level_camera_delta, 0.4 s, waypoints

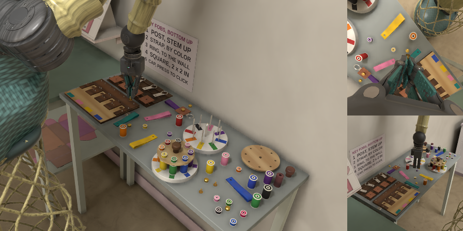R -106 743 1216, 0 100 -1, -96 1 27, 4. Base. Camera 905, 4 57 82, 100 -7 0

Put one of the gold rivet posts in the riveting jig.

R417502620501521500496 B500500500
